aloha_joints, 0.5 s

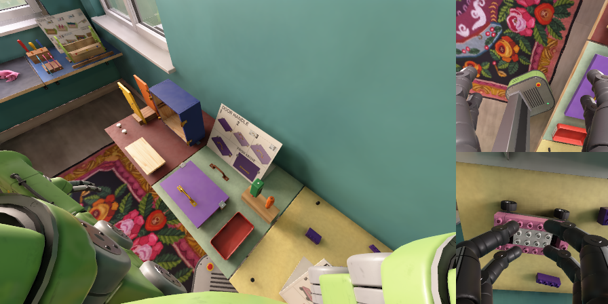R joints 90 1 24 61 147 105 0, 78 -611 94, 0 1 -100, 55 83 1, 28, tips 18 -22 147, 18 22 147, -18 22 147, -18 -22 147. L joints 62 -23 86 47 56 -143 148, 265 546 331, 0 0 -100, 90 -44 0, 126, tips 18 74 147, 18 -74 147, -18 -74 147, -18 74 147. Torso joints 835. Base. Camera 97 -1 956, 57 5 -82, 8 -100 0
[1.081, -0.396, 1.499, 0.824, 0.983, -2.496, 2.586, 1.00, 0.018, 0.074, 0.147, 0.018, -0.074, 0.147, -0.018, -0.074, 0.147, -0.018, 0.074, 0.147, 1.571, 0.023, 0.423, 1.065, 2.566, 1.831, 0.007, 0.22, 0.018, -0.022, 0.147, 0.018, 0.022, 0.147, -0.018, 0.022, 0.147, -0.018, -0.022, 0.147, 0.835, 0.000, 0.000, 0.000]

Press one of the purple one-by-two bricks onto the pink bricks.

[1.084, -0.413, 1.510, 0.833, 0.987, -2.501, 2.587, 1.00, 0.018, 0.074, 0.147, 0.018, -0.074, 0.147, -0.018, -0.074, 0.147, -0.018, 0.074, 0.147, 1.576, 0.032, 0.418, 1.056, 2.570, 1.827, 0.005, 0.22, 0.018, -0.022, 0.147, 0.018, 0.022, 0.147, -0.018, 0.023, 0.147, -0.018, -0.022, 0.147, 0.835, 0.069, 0.081, -0.002]
